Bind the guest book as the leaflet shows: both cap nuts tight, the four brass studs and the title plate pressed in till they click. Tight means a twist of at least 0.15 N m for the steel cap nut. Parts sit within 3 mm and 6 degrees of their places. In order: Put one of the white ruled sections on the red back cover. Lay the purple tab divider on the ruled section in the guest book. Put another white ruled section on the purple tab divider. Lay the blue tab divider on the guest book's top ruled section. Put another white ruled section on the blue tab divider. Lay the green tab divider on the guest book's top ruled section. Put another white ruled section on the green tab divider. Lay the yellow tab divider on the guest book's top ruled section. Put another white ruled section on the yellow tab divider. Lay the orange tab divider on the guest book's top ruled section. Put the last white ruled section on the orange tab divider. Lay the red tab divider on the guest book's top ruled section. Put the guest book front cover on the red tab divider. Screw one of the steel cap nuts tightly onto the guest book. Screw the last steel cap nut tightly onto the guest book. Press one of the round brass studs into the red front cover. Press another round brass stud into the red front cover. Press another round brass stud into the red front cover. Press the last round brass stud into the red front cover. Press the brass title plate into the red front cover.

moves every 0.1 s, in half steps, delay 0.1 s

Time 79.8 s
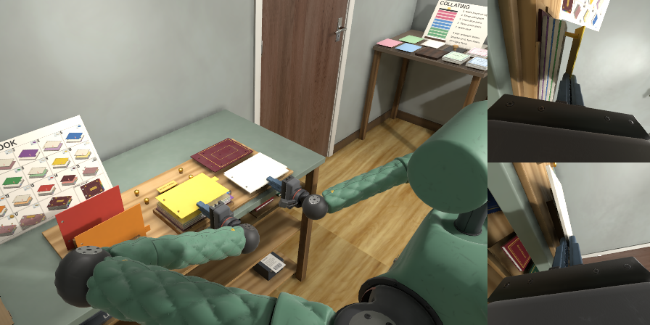C535 R522728547430499571501400500005e678695538 L462717499430500571500400500001e423661377

hold
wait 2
L500500498498500496500
L500504498496500494500
L500508498493500492500
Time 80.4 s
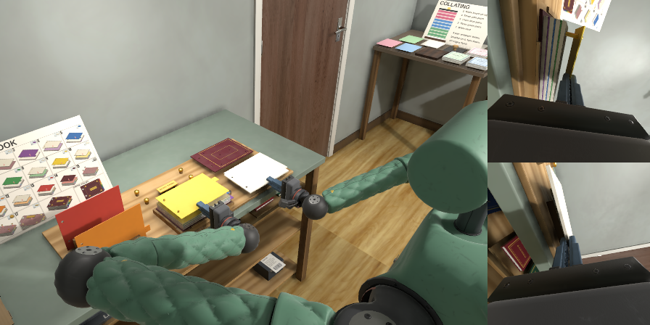C535 R522728547430499571500400500004e678695538 L462717499430502572499400501001e423661377

L502508498493500492500
L502504498496500494500
L500500496498500498514
L500498496498500498507
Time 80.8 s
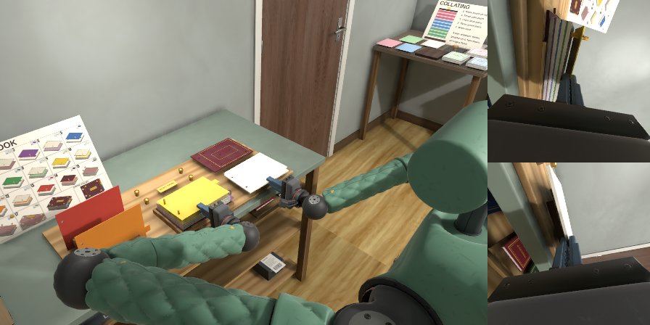C535 R522728547430499571500400500004e678695538 L462719499430507571495400505001e423661376

R500496498
hold
hold
L510496497
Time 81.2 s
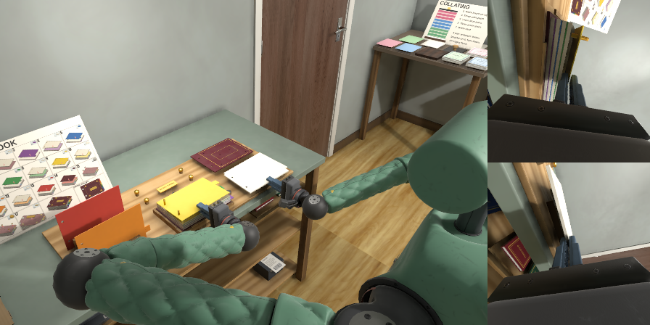C535 R522728547430499571500400500004e678695538 L462719499430508571494400506006e423661376

L522496499
R500494498 L538494498e512508529
R498490496 L546490493e512502531
R488474495 L535478478496500496500
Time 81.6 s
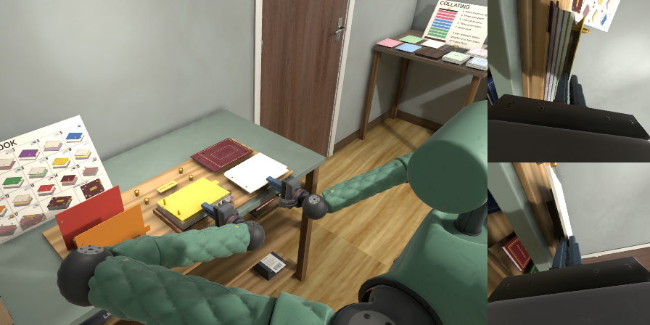C535 R522727547430500571500400500004e678695538 L467719499430509571494400506006e423662378

R473456490500498500500 L507464459491500491518
R451438479500496500500 L474446444483500483500
R432430468500494500500 L450434437476500475500
R419442453502494500500e415510520 L436428434472500472500e470422384
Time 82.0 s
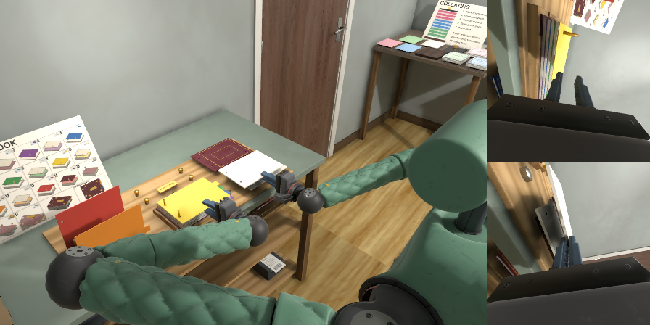C535 R514719544428500570500400500004e674694540 L467711490432521570486402515024e421657372

R418462441e403520516 L436430436472500472500e481418385
R419482429e390534509 L438432438472500474500e487426389
R419492421e384540502 L438440442472500474500e493440394
R416496413e377544496 L433458452470500472500e498452408
